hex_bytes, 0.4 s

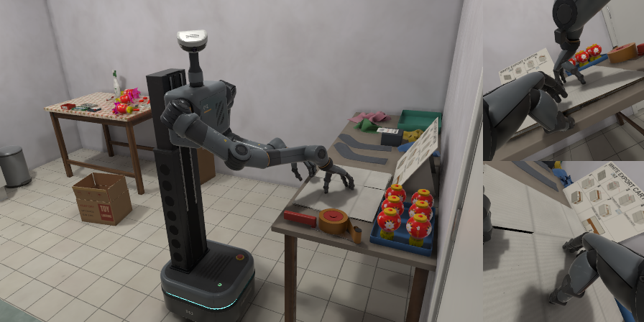R 393 793 1444, 5 100 -6, 95 -3 31, 96, tips 13 -6 122, 29 107 123, 6 111 124, -18 107 121. L 271 782 1555, 31 84 -45, -77 50 40, 44, tips 17 -17 123, 26 -77 125, 6 -77 125, -15 -77 121. Base. Camera 820, -2 40 91, 100 5 0

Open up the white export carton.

8157E88278008008000008277F88088008008008007CE8158008008007FB8148107897FD7DE8AD800800800800800800800800800800800800800800800
